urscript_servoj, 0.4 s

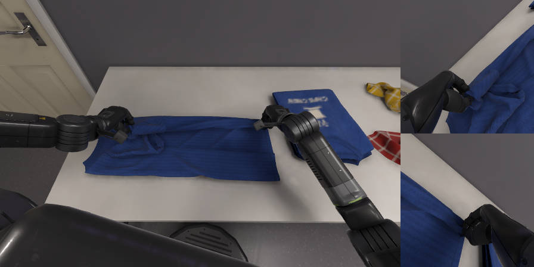R joints 32 24 -40 94 17 -60 28, 556 -113 855, 19 5 -98, 95 24 19, 0, tips 17 45 122, 22 57 126, 4 54 125, -12 50 122, -27 51 109. L joints -34 100 -6 131 1 -42 101, 371 361 909, 21 0 -98, -98 -5 -21, 0, tips 16 -42 123, 21 -57 126, 4 -56 125, -12 -51 122, -27 -54 109. Torso joints 344. Base. Head 15 54. Camera 66 21 1425, 55 15 -82, 26 -97 0
servoj([0.5610, 0.4137, -0.7043, 1.6364, 0.2903, -1.0400, 0.4965]) # right
rq_move(255) # right
set_thumb([0.017, 0.045, 0.122]) # right
set_index([0.022, 0.057, 0.126]) # right
set_middle([0.004, 0.054, 0.125]) # right
set_ring([-0.012, 0.050, 0.122]) # right
set_little([-0.027, 0.051, 0.109]) # right
servoj([-0.5948, 1.7487, -0.0974, 2.2920, 0.0189, -0.7359, 1.7700]) # left
rq_move(255) # left
set_thumb([0.016, -0.042, 0.123]) # left
set_index([0.021, -0.057, 0.126]) # left
set_middle([0.004, -0.056, 0.125]) # left
set_ring([-0.012, -0.051, 0.122]) # left
set_little([-0.027, -0.054, 0.109]) # left
set_torso([0.344])
set_base([0.000, 0.000, 0.0000])
set_head([0.2602, 0.9501])

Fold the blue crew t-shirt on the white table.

servoj([0.5579, 0.4133, -0.7050, 1.6339, 0.2880, -1.0355, 0.4968]) # right
set_thumb([0.019, 0.070, 0.109]) # right
set_index([0.020, 0.038, 0.118]) # right
set_middle([0.005, 0.047, 0.121]) # right
servoj([-0.7930, 1.7083, 0.0593, 2.2722, -0.0630, -0.7529, 1.7899]) # left
set_thumb([0.017, -0.052, 0.119]) # left
set_index([0.021, -0.050, 0.123]) # left
set_middle([0.004, -0.054, 0.124]) # left
set_ring([-0.012, -0.052, 0.122]) # left
set_torso([0.345])
set_head([0.2585, 0.9501])
